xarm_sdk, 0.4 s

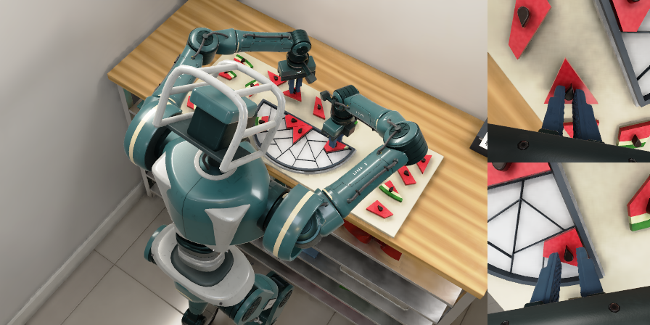R 479 -102 58, 0 1 -100, 99 -17 0, 20. L 581 115 56, 0 -1 -100, -76 65 0, 11. Base. Camera -519 -471 1521, 44 32 -84, 58 -81 0
right.set_servo_cartesian([478.6, -102.0, 57.8, -179.9, -0.3, 80.1])
right.set_gripper_position(156)
left.set_servo_cartesian([581.0, 115.2, 56.3, -179.8, -0.4, -130.8])
left.set_gripper_position(86)
base.move(0.0, 0.0, 0.0)

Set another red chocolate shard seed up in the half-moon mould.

right.set_servo_cartesian([523.6, -97.5, 77.0, -179.9, -0.4, 82.8])
right.set_gripper_position(233)
left.set_servo_cartesian([537.6, 116.9, 91.2, -180.4, -0.6, -108.9])
left.set_gripper_position(63)
